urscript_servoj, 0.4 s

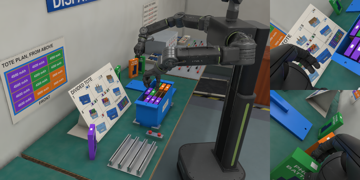R joints 86 68 -112 60 143 -58 -87, 514 -475 141, 0 0 -100, 56 83 0, 16, tips 12 25 105, 20 54 106, 6 54 105, -8 33 51, -17 32 47. L joints 116 64 -122 80 128 -56 -47, 563 359 303, 0 0 -100, -65 76 0, 36, tips 12 -15 104, 20 -64 105, 5 -63 105, -8 -34 55, -18 -33 50. Torso joints 789. Base. Camera 761 1391 839, -10 -88 -47, -99 11 2
servoj([1.4973, 1.1940, -1.9585, 1.0503, 2.5042, -1.0041, -1.5115]) # right
rq_move(203) # right
set_thumb([0.012, 0.025, 0.105]) # right
set_index([0.020, 0.054, 0.106]) # right
set_middle([0.006, 0.054, 0.105]) # right
set_ring([-0.008, 0.033, 0.051]) # right
set_little([-0.017, 0.032, 0.047]) # right
servoj([2.0296, 1.1197, -2.1289, 1.4023, 2.2391, -0.9765, -0.8131]) # left
rq_move(141) # left
set_thumb([0.012, -0.015, 0.104]) # left
set_index([0.020, -0.064, 0.105]) # left
set_middle([0.005, -0.063, 0.105]) # left
set_ring([-0.008, -0.034, 0.055]) # left
set_little([-0.018, -0.033, 0.050]) # left
set_torso([0.789])
set_base([0.000, 0.000, 0.0000])

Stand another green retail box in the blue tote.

servoj([1.5174, 1.2026, -1.9591, 1.0628, 2.4890, -1.0130, -1.4940]) # right
rq_move(250) # right
set_thumb([0.014, 0.045, 0.098]) # right
set_index([0.019, 0.043, 0.103]) # right
set_middle([0.005, 0.046, 0.101]) # right
set_ring([-0.009, 0.033, 0.051]) # right
set_little([-0.016, 0.032, 0.046]) # right
rq_move(140) # left
set_thumb([0.013, -0.014, 0.105]) # left
set_ring([-0.009, -0.034, 0.055]) # left
set_base([0.000, 0.000, 0.0001])
